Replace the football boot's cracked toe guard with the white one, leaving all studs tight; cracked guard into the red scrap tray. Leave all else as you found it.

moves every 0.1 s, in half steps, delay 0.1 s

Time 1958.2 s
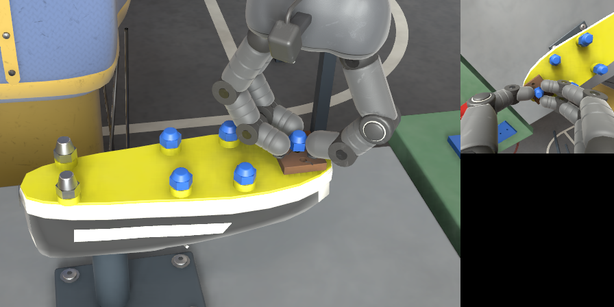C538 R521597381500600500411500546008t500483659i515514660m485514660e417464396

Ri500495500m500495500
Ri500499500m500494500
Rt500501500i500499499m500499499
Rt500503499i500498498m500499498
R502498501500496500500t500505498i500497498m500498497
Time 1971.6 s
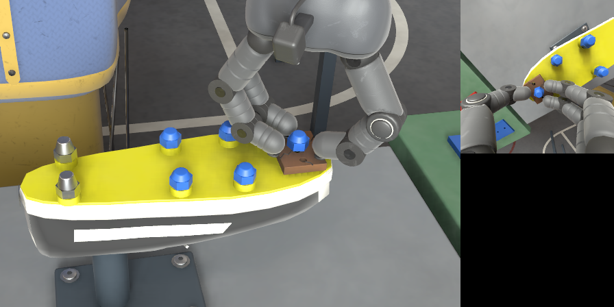C538 R521597381500600500410500543021t500478658i515521660m485521661e416464396

R500498503500508500500t500505501i500496500m500495500
Rt500506501i500495500
Ri500495500m500494499
Rt500504500i500495500m500494500
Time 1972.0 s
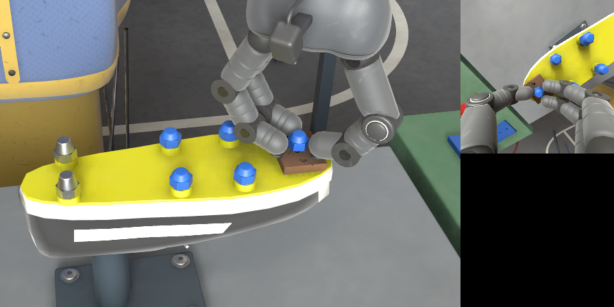C538 R521597381500600500411500546011t500483659i515517660m485516660e416464395

Rt500503500i500495500m500495500
Rt500500499i500495500m500495500
R499498502t500498500i500500499m500495500
Rt500500499i500499499m500499499
Rt500503499i500498499m500499499
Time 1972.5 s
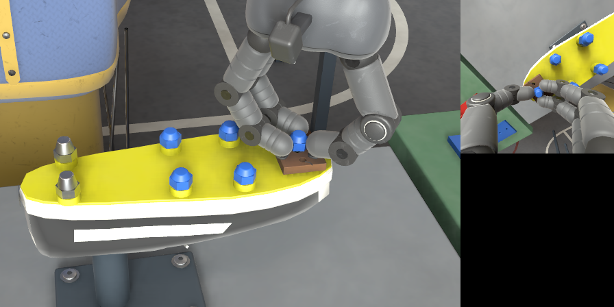C538 R521597381500600500411500546006t500483659i515513660m485511660e416464395

R502498501500498500500t500504498i500497499m500498498
R502498501500496500500
R500498503500494500500
Rt500501500i500499500m500499500
Rt500499500i500501500m500501500
